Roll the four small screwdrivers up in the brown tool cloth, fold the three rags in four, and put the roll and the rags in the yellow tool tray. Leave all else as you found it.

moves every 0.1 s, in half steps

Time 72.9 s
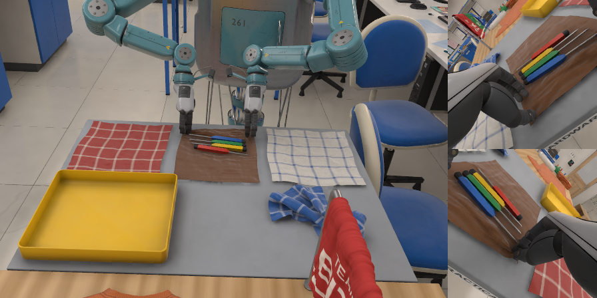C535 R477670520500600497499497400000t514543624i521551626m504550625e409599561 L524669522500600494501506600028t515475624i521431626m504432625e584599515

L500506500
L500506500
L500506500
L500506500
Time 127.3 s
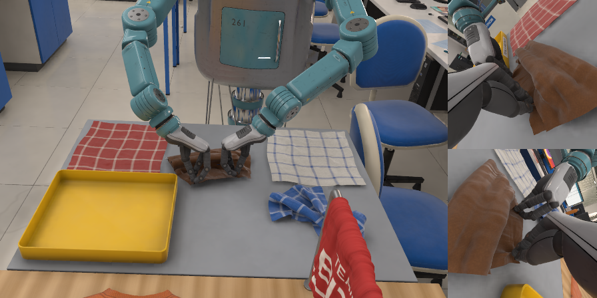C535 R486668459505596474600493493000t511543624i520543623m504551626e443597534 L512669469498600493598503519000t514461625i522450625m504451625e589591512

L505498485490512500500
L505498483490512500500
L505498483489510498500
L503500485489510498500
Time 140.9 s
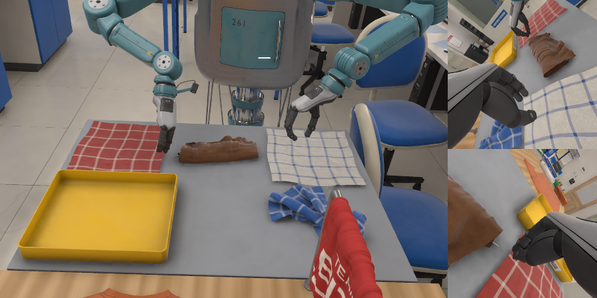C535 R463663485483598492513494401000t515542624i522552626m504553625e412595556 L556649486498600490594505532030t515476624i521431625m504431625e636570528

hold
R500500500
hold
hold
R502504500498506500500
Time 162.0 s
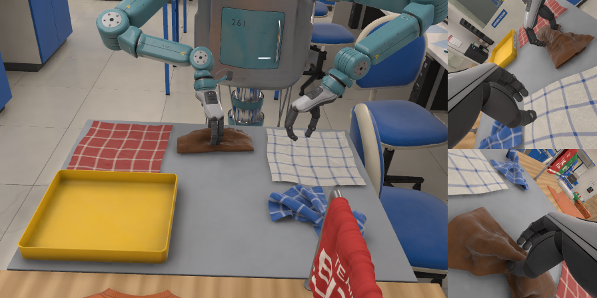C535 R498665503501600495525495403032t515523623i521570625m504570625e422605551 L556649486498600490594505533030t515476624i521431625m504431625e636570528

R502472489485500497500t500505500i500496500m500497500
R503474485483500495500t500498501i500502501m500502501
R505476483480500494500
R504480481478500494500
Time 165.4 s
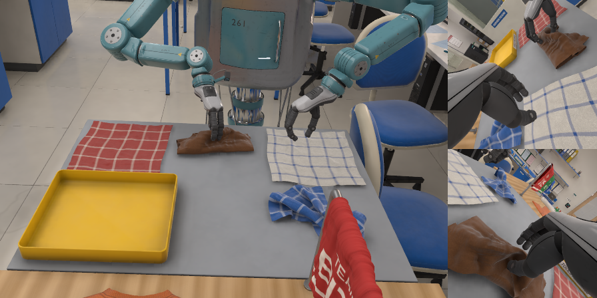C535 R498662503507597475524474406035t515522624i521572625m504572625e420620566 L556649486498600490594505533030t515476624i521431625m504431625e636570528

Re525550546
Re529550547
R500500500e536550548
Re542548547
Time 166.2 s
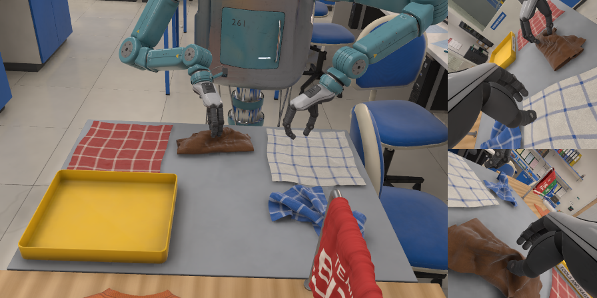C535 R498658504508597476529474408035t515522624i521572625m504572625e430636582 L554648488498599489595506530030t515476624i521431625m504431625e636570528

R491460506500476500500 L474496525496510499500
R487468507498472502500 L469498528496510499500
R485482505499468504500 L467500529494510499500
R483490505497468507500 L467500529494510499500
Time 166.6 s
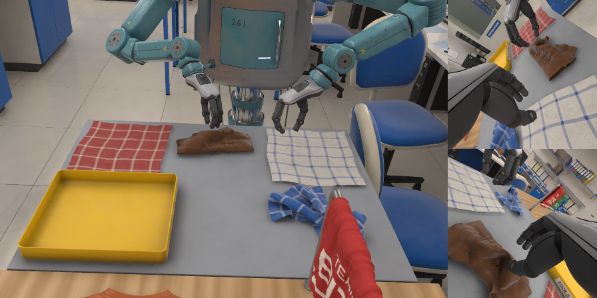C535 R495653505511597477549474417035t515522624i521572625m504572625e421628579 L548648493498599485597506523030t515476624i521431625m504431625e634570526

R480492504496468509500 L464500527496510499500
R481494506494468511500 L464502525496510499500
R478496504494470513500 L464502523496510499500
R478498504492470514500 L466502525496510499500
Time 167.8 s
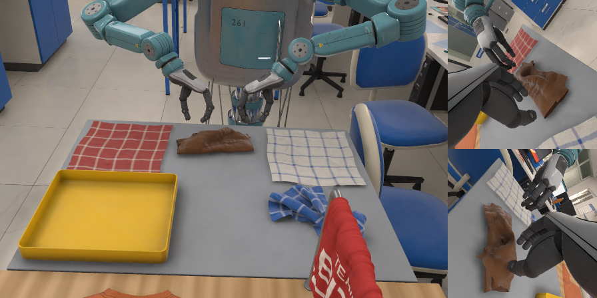C535 R484651508504596472595488473035t515522624i521572625m504572625e405606574 L526650508498597476600503503030t515476624i521431625m504431625e619577517

R491502506502470508500 L473510517498508498500
R493504505501476506500 L476510515498506498500
R496504503501480504500 L480508512498504498500
R496504503501486504500 L487506509
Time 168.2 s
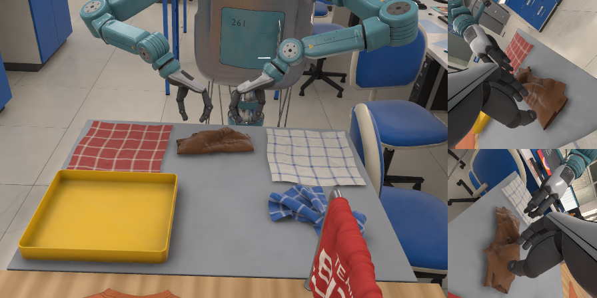C535 R482652509505596473599492490035t515522624i521572625m504572625e405604572 L521652511498597474600502499030t515476624i521431625m504431625e614580515

R498502502501490504500 L491504506498502500500
R500500502500494502500
hold
R500500500
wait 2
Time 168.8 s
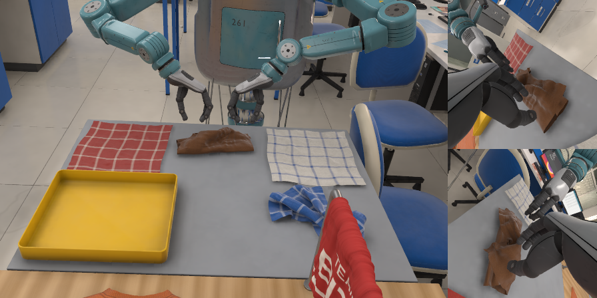C535 R482652510505596474600493493035t515522624i521572625m504572625e406604571 L520653511498596474600502498030t515476624i521431625m504431625e613581515

R504504501 L502500502
R509510502 L507502503500498500500
R513514504 L511502502498494502500
R513518504 L515502503498494502500
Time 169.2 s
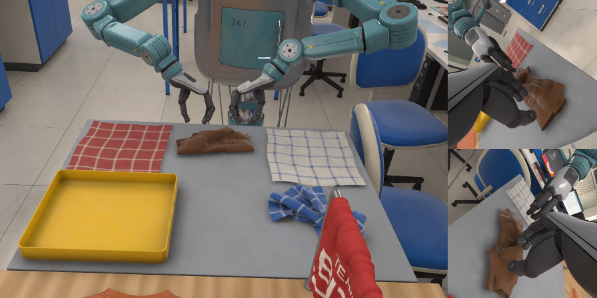C535 R484654510505596474600493493035t515522624i521572625m504572625e406605571 L522653512497596473600503501030t515476624i521431625m504431625e614582516

R513522506 L517504505496494503500
R513526506 L516506507496492503500
R511526504 L516506507496490503500
R509528502 L518504507494490503500
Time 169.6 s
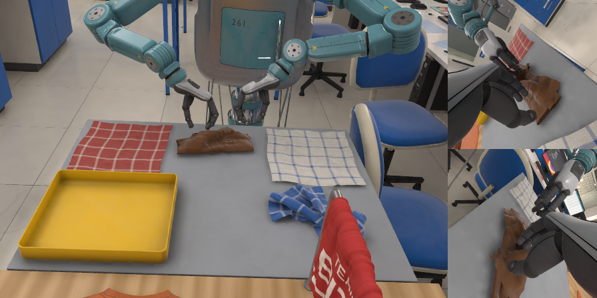C535 R487660511505596474600493493035t515522624i521572625m504572625e408608571 L525654513497596470600505507030t515476624i521431625m504431625e619586518

R505528503 L516504507494492503500
R503526504 L514504508494492501500
R502522502 L512504508494492501500
R500518500 L509504506496494503500
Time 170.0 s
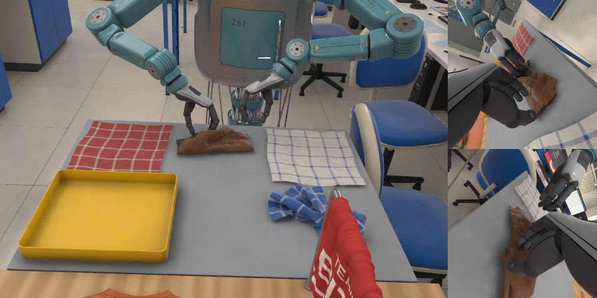C535 R487665511505596474600493493035t515522624i521572625m504572625e409610571 L528655515498594466599507512030t515476624i521431625m504431625e622591521

R500514500 L507504503498496502500
R500510500 L505502503498496500500
L502500502498498500500
L500500500
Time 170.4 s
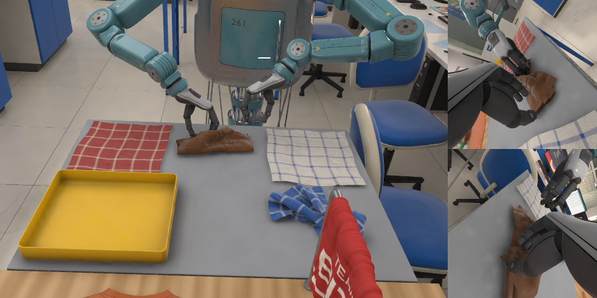C535 R487667511505596474600493493035t515522624i521571625m504572625e410611571 L529655515497594465599508514030t515476624i521431625m504431625e623592522

Ri501501500
hold
hold
hold
Rt500504500i500497500m500496500
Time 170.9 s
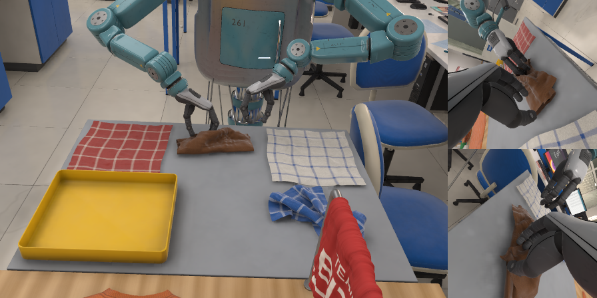C535 R487667511505596474600493493035t515522624i521572625m504572625e410611571 L529655515497594465599508514030t515476624i521431625m504431625e623592522

Rt500505500i500496500m500495500
Rt500505500i500495500m500494500
Rt500504500i500495500m500494500
Rt500504500i500495500m500494500
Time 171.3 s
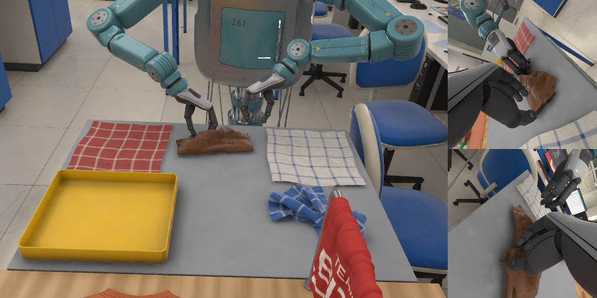C535 R487667511505596474600493493024t515527624i521566625m504565626e410611571 L529655515497594465599508514030t515476624i521431625m504431625e623592522

Rt500504500i500495500m500494500
Rt500504500i500495500m500494500
Rt500504500i500495500m500494500
Rt500504500i500495500m500494500
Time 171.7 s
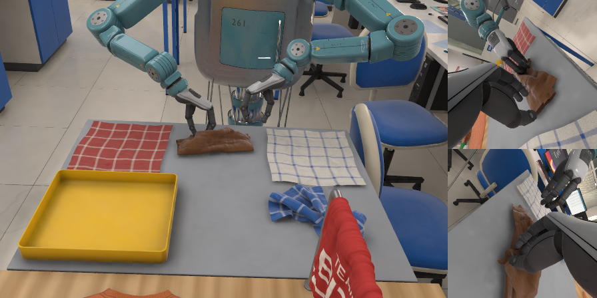C535 R487667511505596474600493493012t516532624i521560625m504558626e410611571 L529655515497594465599508514030t515476624i521431625m504431625e623592522

Rt499504500i500495500m500494500
Rt499504500i500495500m500494499
Rt500505500i500495500m500494499
Rt500505500i500494500m500494500
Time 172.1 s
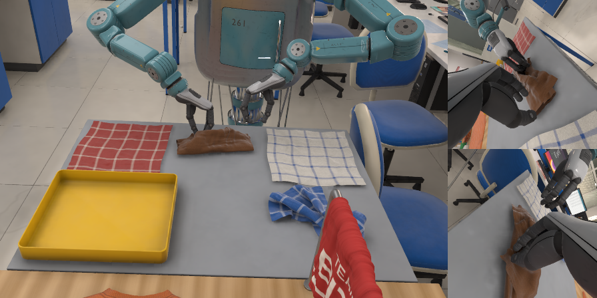C535 R487667511505596474600493493001t515537624i522554626m504550625e410611571 L529655515497594465599508514030t515476624i521431625m504431625e623592522

Rt500505500i500494499
Rt500505500i500494498
Rt500506500
Rt500507499
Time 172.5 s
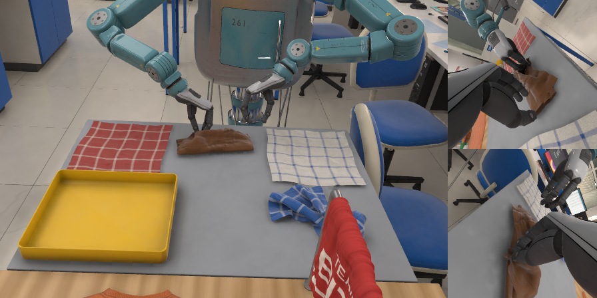C535 R487667511505596474600493493000t515540625i522550625m504547626e410611571 L529655515497594465599508514030t515476624i521431625m504431625e623592522

Rt500508499
Rt500508497i499497499m501497498
Rt501513495i498493497m501495497
Rt502520493i498487495m501493496
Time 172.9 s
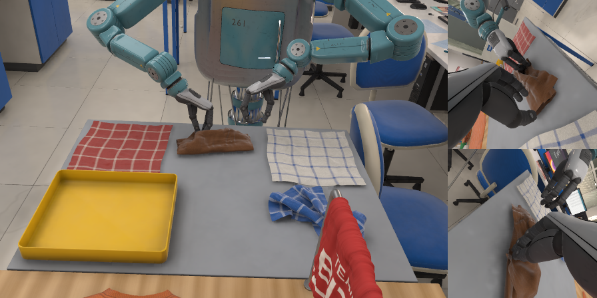C535 R487667511505596474600493493000t515543625i522551626m504546626e410611571 L529655515497594465599508514030t515476624i521431625m504431625e623592522

hold
Rt502517494
Ri496487495
Rt501517494
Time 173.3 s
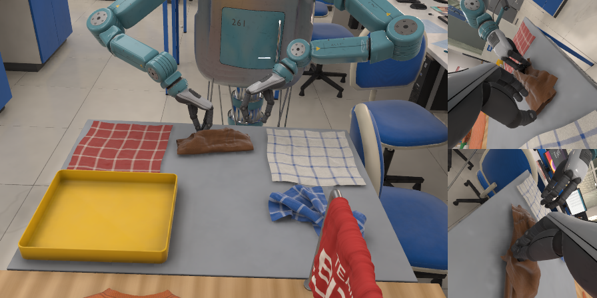C535 R487667511505596474600493493000t515545625i523551626m504545625e410611571 L529655515497594465599508514030t515476624i521431625m504431625e623592522

Ri496486494
hold
Rt503518493
hold
hold
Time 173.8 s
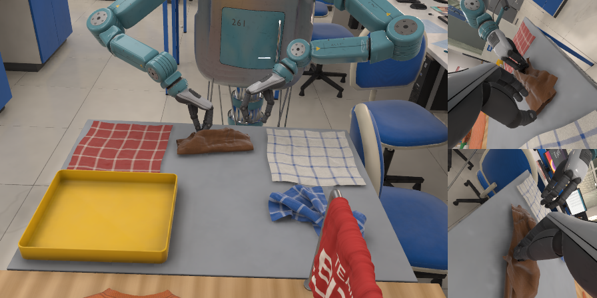C535 R487667511505596474600493493000t514544625i518552626m504545625e410611571 L529655515497594465599508514030t515476624i521431625m504431625e623592522

hold
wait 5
R499500504500498500500
R495502507500496502500
R493502507500496502500
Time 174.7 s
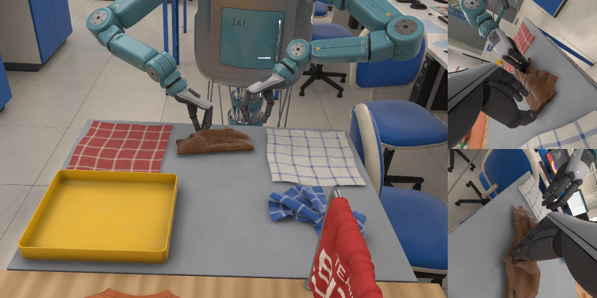C535 R487667512505596474600494495000t514544625i518552626m504545625e409611572 L529655515497594465599508514030t515476624i521431625m504431625e623592522

R493504507500496500500
R495510507
R495514505
R494514503
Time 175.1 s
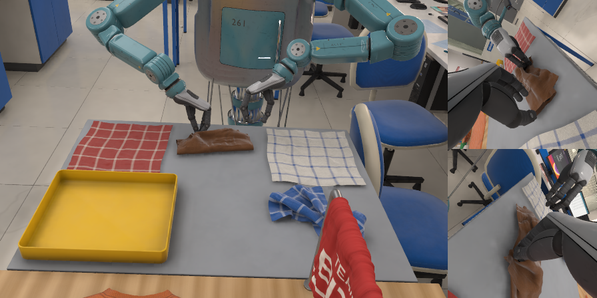C535 R486669514505596474600494496000t514544625i518552626m504545625e409611573 L529655515497594465599508514030t515476624i521431625m504431625e623592522

R497512505
R496506511
R495502515
R495500517
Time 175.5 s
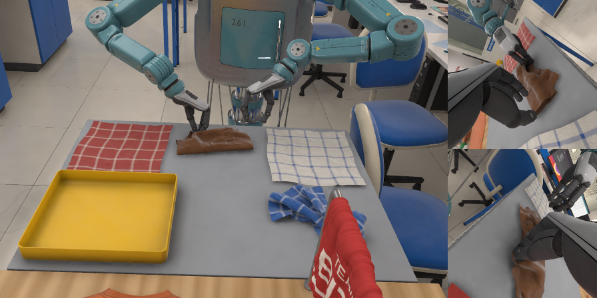C535 R485670516505596474600494496000t514544625i518552626m504545625e408611575 L529655515497594465599508514030t515476624i521431625m504431625e623592522

R497500517
R497500515t502513495i502487495m500498498e491490506
R497500515
R497502515t502511496i502489496m500499499
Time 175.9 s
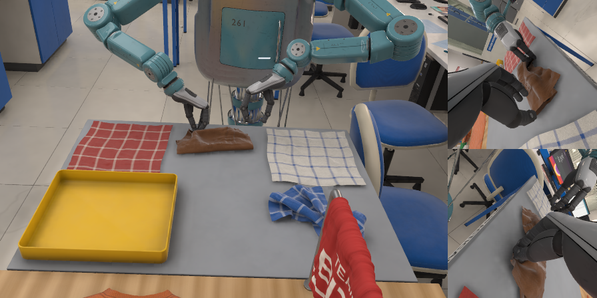C535 R484670519505596474600494496000t514545625i520552626m504545624e406609576 L529655515497594465599508514030t515476624i521431625m504431625e623593522

R497502515t502509497i500491497
R496502513t502510497i500491497
R496502511t502511496i499489496m501498499
R498502509t502513496i499488496
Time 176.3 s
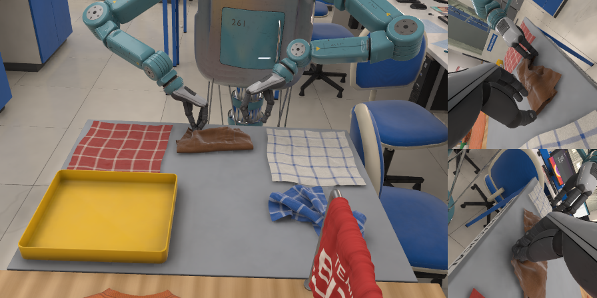C535 R483670522505596474600494496000t515545625i523551626m504545625e405608578 L529655515497594465599508514030t515476624i521431625m504431625e623593522

Rt502515495m501497499
Rt502516494i497488495m500496498
Rt502518493i496487494
hold
R500502500
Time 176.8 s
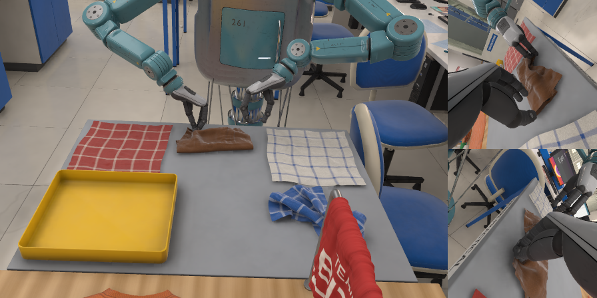C535 R483670522505596474600494496000t513545625i519552626m503545625e405608579 L529655515497594465599508514030t515476624i521431625m504431625e623593522

hold
R500500500t503514495i501486495m501499499 L498502502502500500500
R500496500500498502500t502501498i502497498m500507500 L493502505504498501500
R500492500502498502500t502487500i502512501m500514500 L489504508506496501500
R500490498504498501500t501483500i501515500m500518502 L486508511510496500500
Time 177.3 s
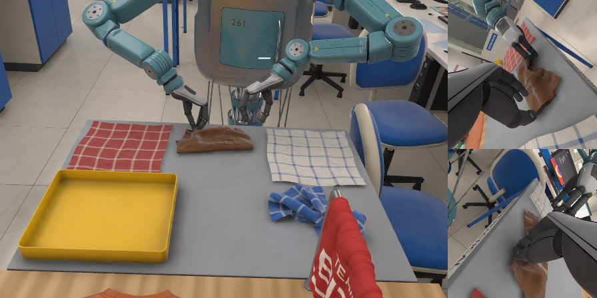C535 R483669522505597475600495497000t514542624i520554627m503551624e405608578 L527656516498595468598508516030t515476624i521431625m504431625e622593522

R500488498506498501500t501483500i501514499m500513501 L480510514513496502500
R498490498508498500500m501510501 L476510515513494502500
R498492498508498500500m501506500 L476512513513492502500
R497494496509498502500 L476514513513492502500
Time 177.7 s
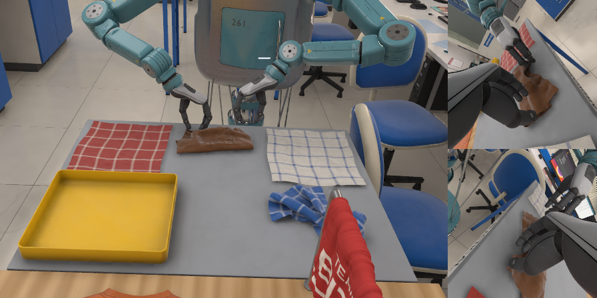C535 R483667522504598480600495498026t515526624i521568626m504567626e405607576 L523658519498597477598507521030t515476624i521431625m504431625e617596520

R495496497509498502500 L476514513511492502500
R493498495508498500500 L474514511511494502500e472512493
R493500495508498500500 L476516511511494502500
R495498495509498502500 L477518508512492500500
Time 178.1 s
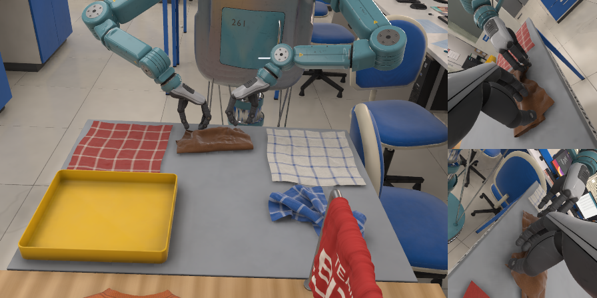C535 R482667522504599486600496500027t515526624i521568626m504568626e406607574 L517661522498599485596506526030t515476624i521431625m504431625e612599519

R495500495509496502500 L481520508512492500500
R495504493511496502500 L481522506513494502500
R497506493508498500500 L486526503513494502500
R499508496506498501500 L492526502508496500500
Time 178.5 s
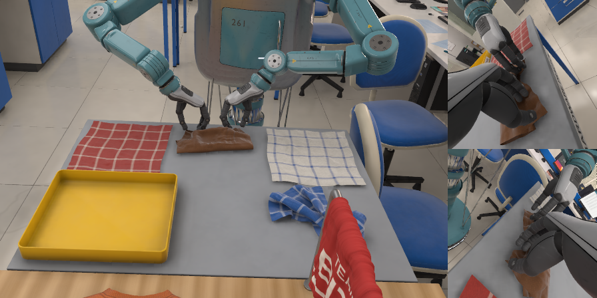C535 R480668520502600493600498502027t515526624i521568626m504568626e407607571 L514666524498600494595504532030t515476624i521431625m504431625e608603519

R500512500 L496522501
R500514500 L498520500
R500514500 L500516500500500500500
R500510500 L502512500
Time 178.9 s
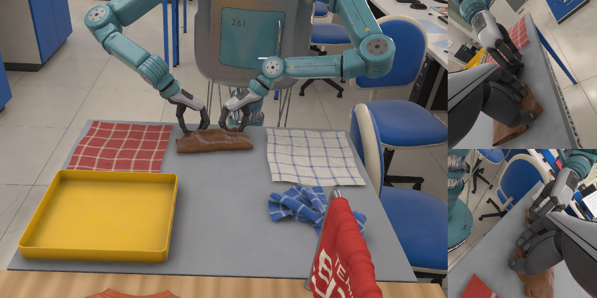C535 R481670520502600495600498502027t515526624i521568626m504568626e408609570 L513670524498600495594503533029t515476624i521431625m504431625e607605520

R498506500 L500508500
hold
Lt500497500i500501500m500501500
Lt501493499i500503499m500502499
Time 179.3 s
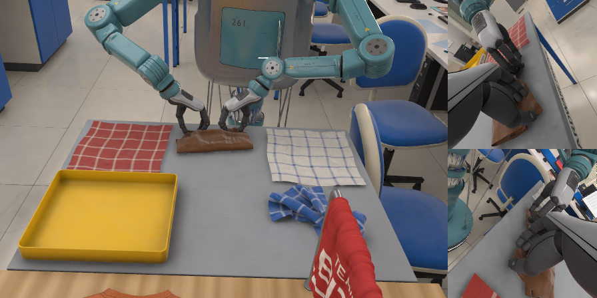C535 R481670521502600494600498502027t515526624i521568626m504568626e408609571 L513670524498600496594503533029t515476624i521431625m504432625e607605520

Lt501489498i500506499m500503499
Rt500504501i500494500m500494500 Lt502486497i500507499m500504499
Lt501488497i500506499m500504499
Rt500505500i500494500m500494500 Lt501491498i500505499m500504499
